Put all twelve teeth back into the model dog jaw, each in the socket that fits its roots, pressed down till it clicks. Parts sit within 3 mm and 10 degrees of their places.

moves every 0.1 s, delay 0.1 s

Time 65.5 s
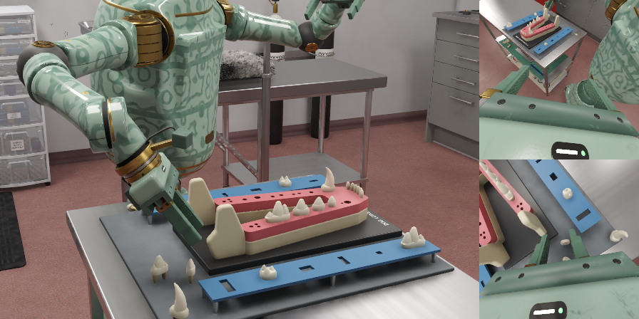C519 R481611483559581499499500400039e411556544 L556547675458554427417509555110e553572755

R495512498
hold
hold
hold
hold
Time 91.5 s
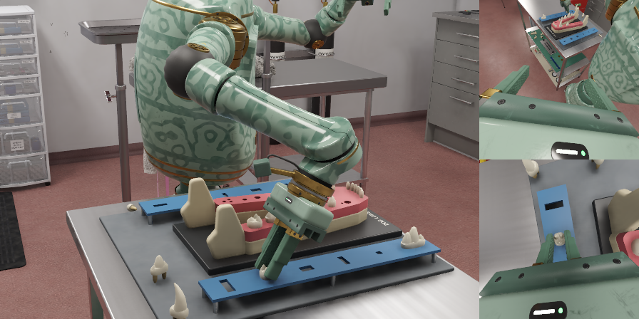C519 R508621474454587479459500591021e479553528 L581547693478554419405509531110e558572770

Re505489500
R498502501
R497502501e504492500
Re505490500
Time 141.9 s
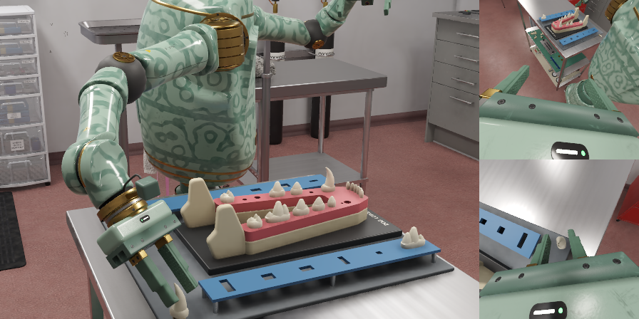C519 R478617450558573463447500415035e447561540 L581547693478554419405509531110e558572770

R499510500
R500506500
hold
R500501500
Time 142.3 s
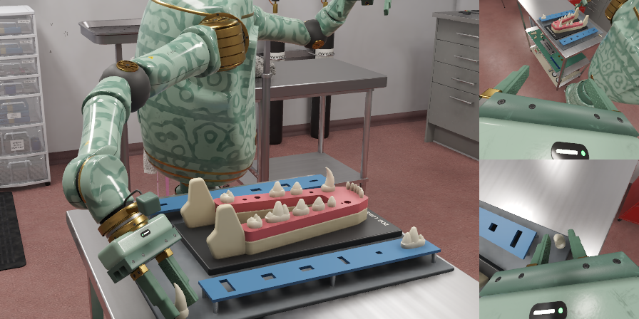C519 R478621450558573463447500415035e448564540 L581547693478554419405509531110e558572770

R500500500500500500465
hold
hold
hold
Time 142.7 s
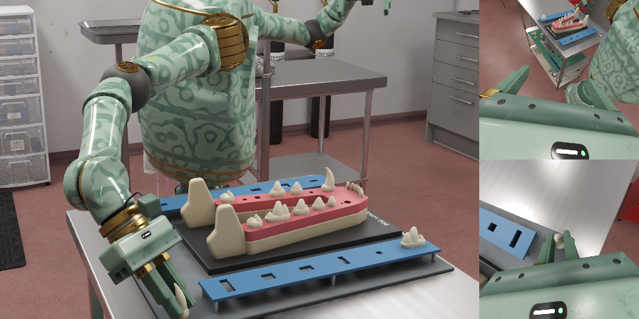C519 R478622450558573463447500415018e448564540 L581547693478554419405509531110e558572770

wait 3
R502490504500499500500
R506481509500497500500
R515476520500494500500
R525475531500490499500e478481514
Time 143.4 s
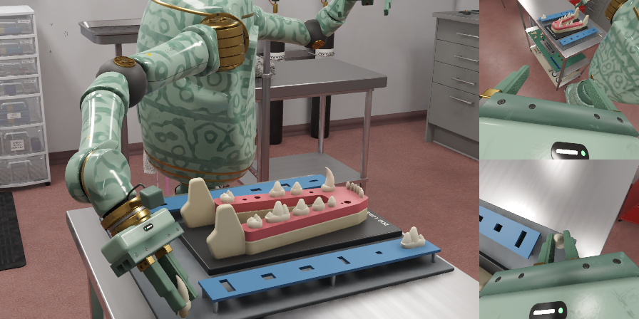C519 R480618451558573464448499414018e446561541 L581547693478554419405509531110e558572770

R535478541500486499500e479482515
R540482547500483499500e483485514
R542485550501482499500e488487511
R543486550501482499500
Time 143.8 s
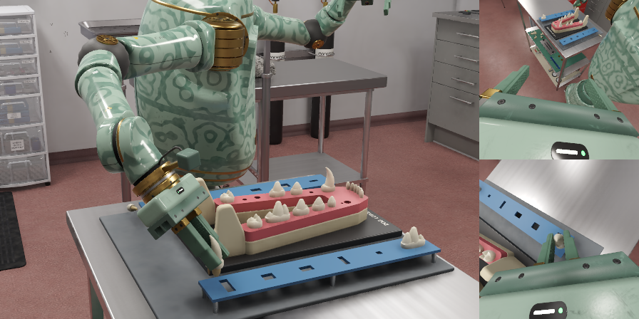C519 R493609466563573475464499407018e437553547 L581547693478554419405509531110e558572770

R542487549500483499500
R543488550500482499500
R543488550501482499500
R544488551501482500500
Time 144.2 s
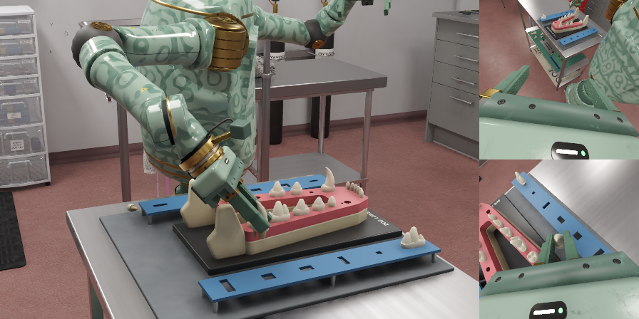C519 R511604486568573491488499401018e435548550 L581547693478554419405509531110e558572770

R543488550500483500500
R542488549500483499500e511497491
R542490548500482499500e514500488
R542493547500483499500e519500485
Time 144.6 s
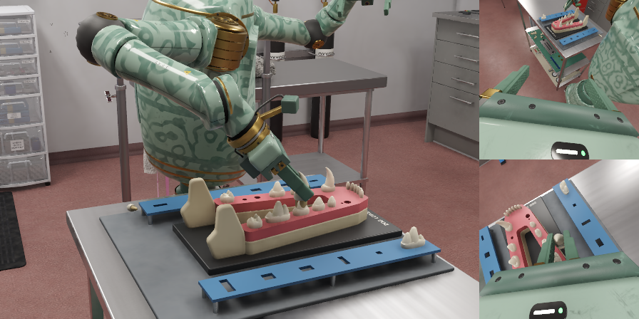C519 R530599507567574508513499401018e438544547 L581547693478554419405509531110e558572770

R538503543500485500500e521502484
R532512537500487500500
R522517527500490499500
R512516516501494499500
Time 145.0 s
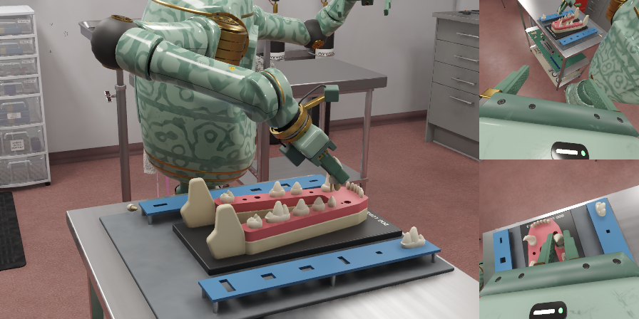C519 R546601525564574523534499406018e447544541 L581547693478554419405509531110e558572770

R505509507
hold
hold
hold
hold
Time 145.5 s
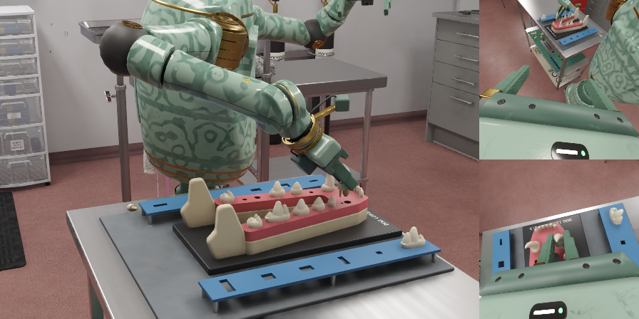C519 R549605529563573527539500408018e450546539 L581547693478554419405509531110e558572770

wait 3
R500501500
R501503500
R502504500500501500500
R502505501
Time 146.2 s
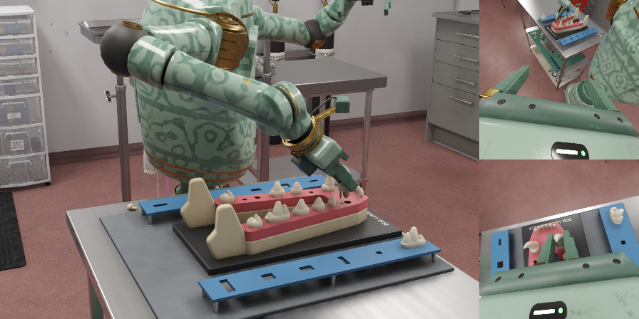C519 R550606529563573527539500408018e450546539 L581547693478554419405509531110e558572770

R501505501
R500505500
R499505500
R500506500
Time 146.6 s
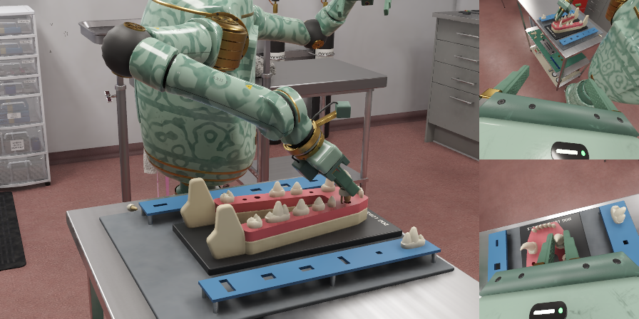C519 R550608529563573526538500408018e451547538 L581547693478554419405509531110e558572770

R500506500
R499506500
R499505500
R499505500
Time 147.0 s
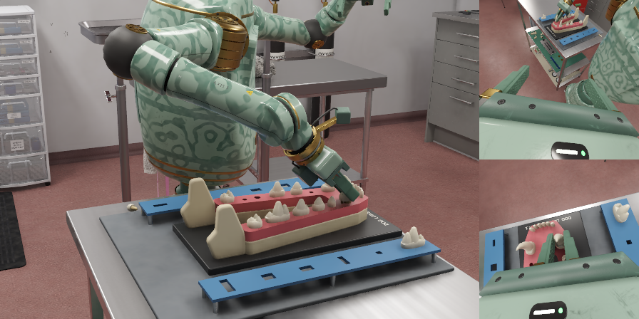C519 R550611529563573526538500408018e451547538 L581547693478554419405509531110e558572770

R499506500
R499506500
R499507500
R499510500
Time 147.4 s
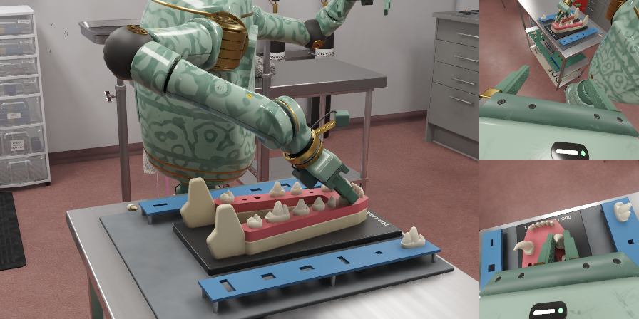C519 R550612529564572526538499408018e452548537 L581547694478554419405509531110e558572770

R499512500
R500501499500500500500
R499500499500500502500
hold
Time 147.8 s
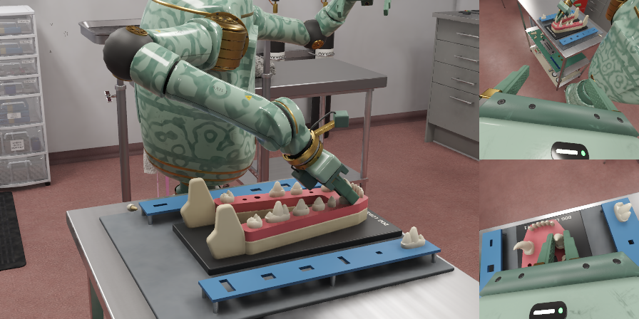C519 R550612529564572526538499408018e451548538 L581547693478554419405508531110e558572770

hold
hold
hold
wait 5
R498500499500500501510
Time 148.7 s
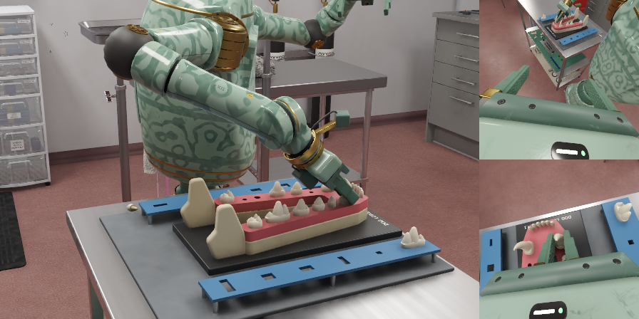C519 R550612529564573526539499408018e452548538 L581547693478554419405509531110e558572770

R498500499501500501509
hold
hold
R500498500
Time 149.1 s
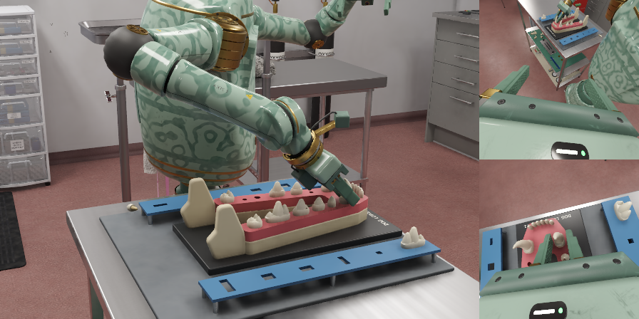C519 R550612529563573526539500408027e452548537 L581547693478554419405509531110e558572770

R500489500
R500479499
R502470497499500501500
R506467492499500502508
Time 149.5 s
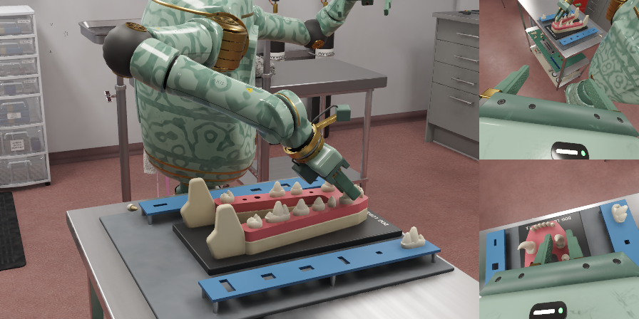C519 R550608529563573526539500408027e451546538 L581547693478554419405509531110e558572770

R515476481498500504500
R523490471498500506500
R529508463497500508500
R532520459496500509500
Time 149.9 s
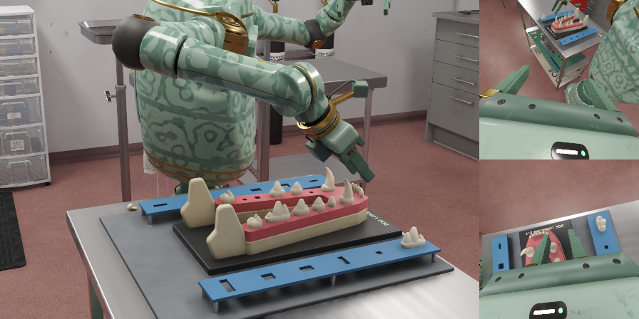C519 R556598522559577525539500408035e458543535 L581547693478554419405509531110e558572770

R531526460496500509500
R529524463496501508500
R522519471496501506500
R515512480497500504500
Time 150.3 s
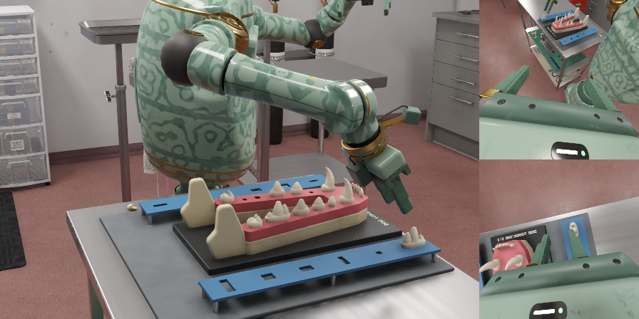C519 R569608506549584522539502408035e480549528 L581547693478554419405509531110e558572770

R507506490498500502500
hold
R499500499
hold
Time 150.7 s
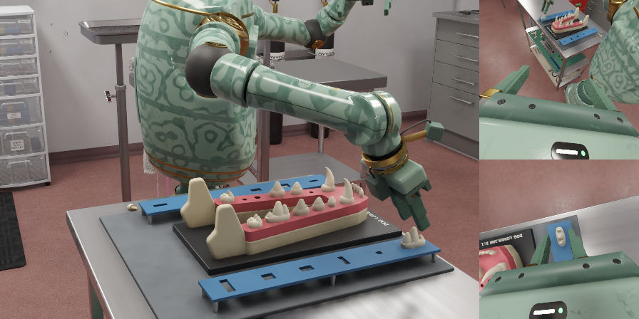C519 R573611501545587520539501408035e487553528 L581547693478554419405509531110e558572770

R500500500500500500497
R502505501499500500500
R503511502499499500500
R502516502
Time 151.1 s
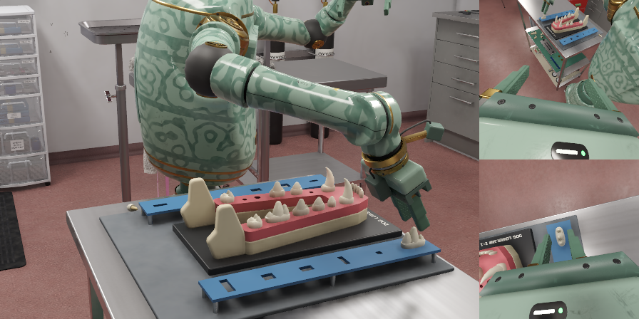C519 R573612500545587520539500408032e487553528 L581547693478554419405509531110e558572770

R501517501
R500514501500500499500
R499509501
R499504500
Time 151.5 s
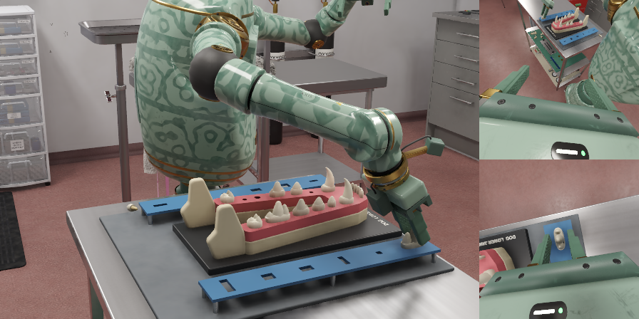C519 R574619501546587520539500408032e489555528 L581547693478554419405509531110e558572770

hold
R500500500
R500500500500500500468
hold
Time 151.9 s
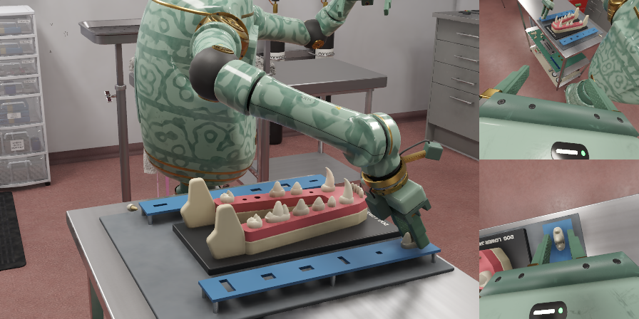C519 R573620501546587520539500408032e489555528 L581547693478554419405509531110e558572770

hold
hold
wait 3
R499495500
R499489500
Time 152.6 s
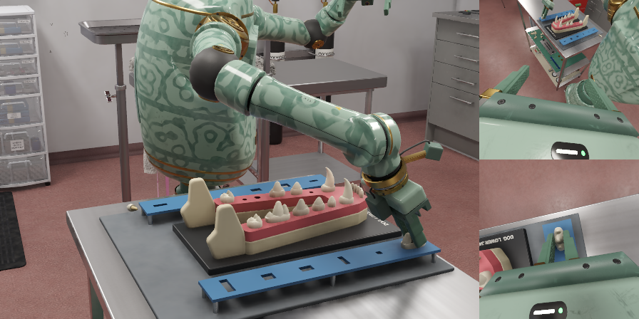C519 R574620501546587520539500408017e489555528 L581547693478554419405509531110e558572770

R500485500
R499484501500501500500
R496483502500505500500
R491484504500511500500
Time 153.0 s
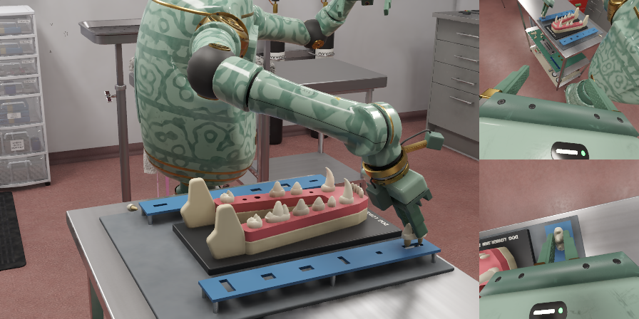C519 R573615501546587519539500408017e488554528 L581547693478554419405509531110e558572770

R485486507500519500500
R479489509500525500500e464484505
R476490511501529499500
R475490512501531499500
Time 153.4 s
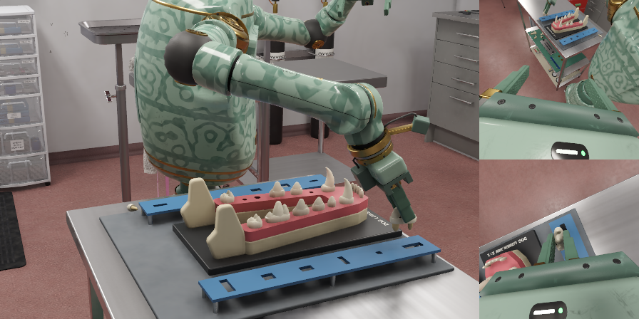C519 R568609503549587507515499401017e476547529 L581547693478554419405509531110e558572770

R474490512501532500500
R475489512501532500500
R475489512501532500500
R475489512501533500500e485487509
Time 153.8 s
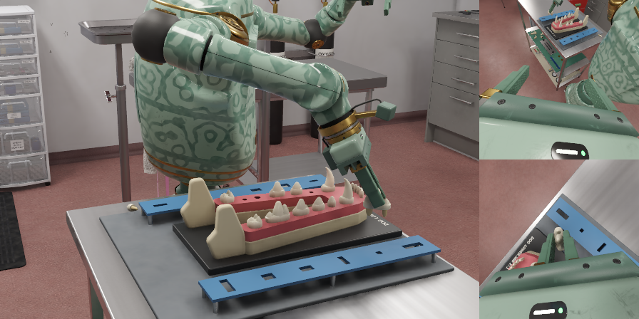C519 R558605508548587485471499404017e464539534 L581547693478554419405509531110e558572770

R475489511501533500500
R475490510501533500500
R475490510500533500500
R475491510500533500500
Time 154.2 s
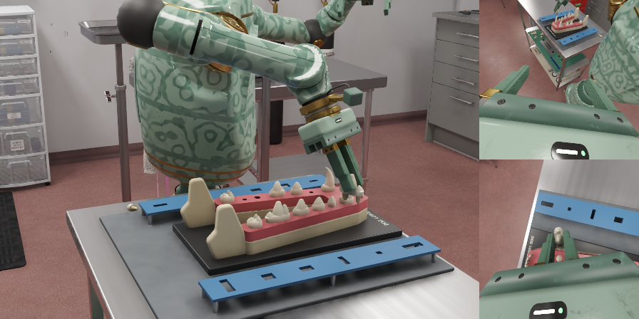C519 R547600513536587465431500428017e458533537 L581547693478554419405509531110e558572770

R475493510501533500500
R474496511501533501500
R474498511501533501500
R475499511500532501500
